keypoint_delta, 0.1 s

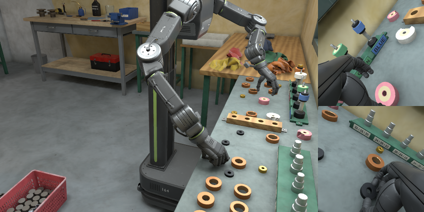R 190 566 732, 10 98 19, 88 0 -47, 15, tips 14 19 90, 14 57 91, 5 36 62, -8 34 56, -18 33 50. L 525 498 1201, 0 100 0, -73 0 69, 63, tips 13 -1 104, 20 -77 105, 5 -77 105, -8 -33 55, -18 -33 50. Base. Camera 563, 0 43 90, 100 0 0

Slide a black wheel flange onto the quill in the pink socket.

R500500500514500493488500507t500504499i501496498m500500498r500500498l501500498 L500500500497500503503500496t500500500i500500500m500500500r500500499l500500500 B500500500
